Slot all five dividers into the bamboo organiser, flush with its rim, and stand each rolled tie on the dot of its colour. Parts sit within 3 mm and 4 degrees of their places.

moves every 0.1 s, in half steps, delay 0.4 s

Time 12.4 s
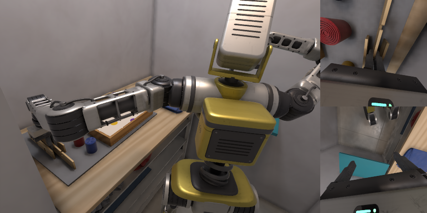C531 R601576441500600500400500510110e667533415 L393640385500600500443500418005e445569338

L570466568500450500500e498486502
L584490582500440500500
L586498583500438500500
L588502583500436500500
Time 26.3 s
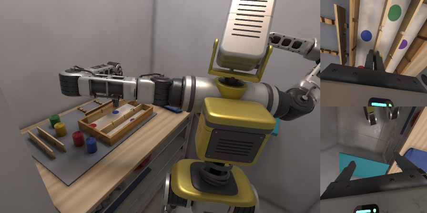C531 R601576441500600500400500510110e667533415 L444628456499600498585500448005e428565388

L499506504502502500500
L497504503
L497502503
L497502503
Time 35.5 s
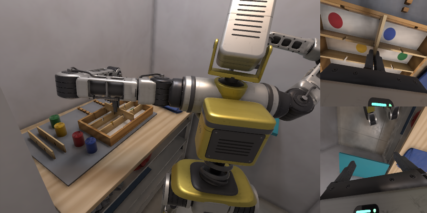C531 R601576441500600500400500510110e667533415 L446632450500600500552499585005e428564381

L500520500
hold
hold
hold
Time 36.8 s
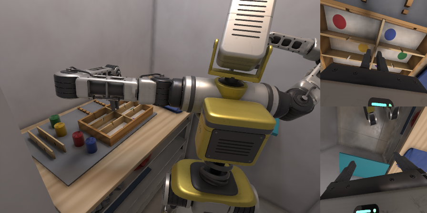C531 R601576441500600500400500510110e667533415 L443624448500600501552499585022e429563377

L399500422e520498444
L397500422
L397500422
L399500422
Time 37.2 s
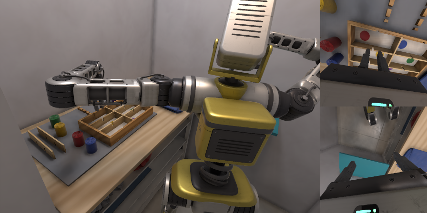C531 R601576441500600500400500510110e667533415 L422622432501600500552499585022e433561361

L399500424e506504489
L402504426e502508498
L414516437e497508507
L434528451498502502500e494512511
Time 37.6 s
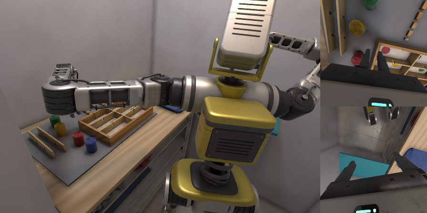C531 R601576441500600500400500510110e667533415 L400622415501600501552499585022e436561353

L463536473
L488538492
L498524502
L500508502
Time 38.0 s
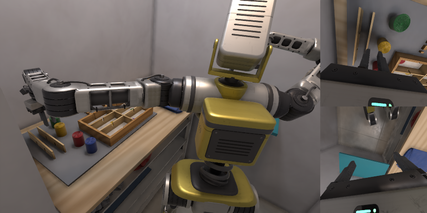C531 R601576441500600500400500510110e667533415 L381625401501600500552499585022e435563355

hold
hold
L500522500
L498544500
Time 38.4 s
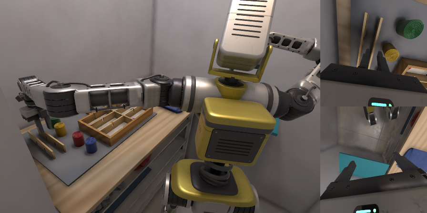C531 R601576441500600500400500510110e667533415 L379630400500600500553500585022e435564356

L498552502
L500546502
L500526502
L500508500
hold
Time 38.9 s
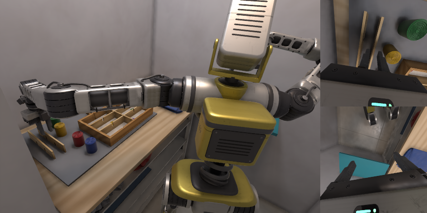C531 R601576441500600500400500510110e667533415 L379637400500600500553500585022e434566357

L500500498500500500478
hold
hold
hold
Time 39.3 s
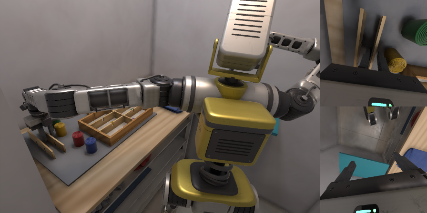C531 R601576441500600500400500510110e667533415 L379642401500600500553500585022e434567358

hold
hold
L500474500e503498493
L500446502e505492487
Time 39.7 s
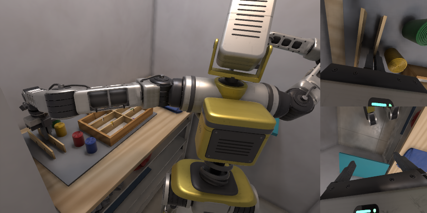C531 R601576441500600500400500510110e667533415 L379642400500600500553500585005e434567357

L502418502
L511404506
L547426527
L585460549e513486477
L603486559500500498500e509496484
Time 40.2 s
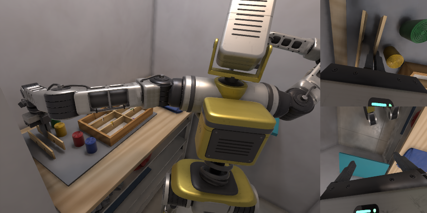C531 R601576441500600500400500510110e667533415 L379634401500600500553500585005e435565355

L608496562499498496500e503496495
L608500564e498496502
L610502564499500496500e493498514
L611502566e487500525
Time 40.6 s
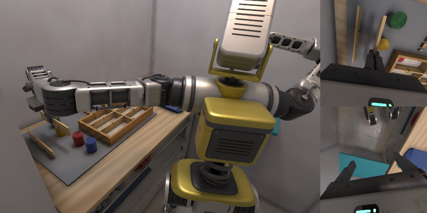C531 R601576441500600500400500510110e667533415 L392620408499600500553500585005e437561351

L608504562499500496500e483506534
L594510555e482508539
L575518543
L544528525500500498500
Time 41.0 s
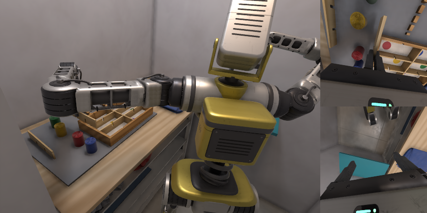C531 R601576441500600500400500510110e667533415 L416620421501600499552500585005e436560354

L516532509
L500522500
hold
hold
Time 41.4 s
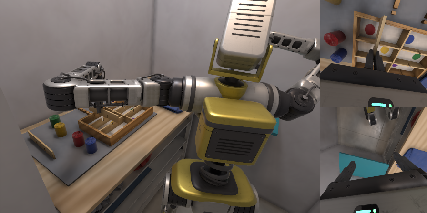C531 R601576441500600500400500510110e667533415 L434623431502600498552500585005e433561361

hold
L500506500
L500512500
L500510502500500498500
